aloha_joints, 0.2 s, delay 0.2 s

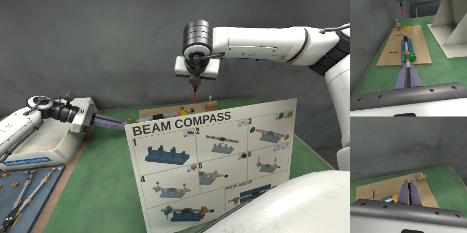R joints 114 49 -100 113 -115 98 97, 544 -314 219, 54 -42 -73, -62 -79 0, 6. L joints 72 21 -67 48 -59 77 -80, 590 25 72, -10 -81 -57, -99 13 0, 10. Torso joints 392. Base. Head -25 42. Camera 146 -35 462, 68 -31 -67, -42 -91 0
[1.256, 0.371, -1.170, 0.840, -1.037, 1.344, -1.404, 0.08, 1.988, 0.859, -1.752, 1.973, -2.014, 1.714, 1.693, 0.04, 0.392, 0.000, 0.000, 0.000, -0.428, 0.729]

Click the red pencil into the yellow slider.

[1.255, 0.369, -1.168, 0.835, -1.033, 1.349, -1.409, 0.00, 2.052, 0.500, -1.915, 1.780, -1.792, 1.835, 2.161, 0.00, 0.392, 0.000, 0.000, 0.000, -0.427, 0.728]
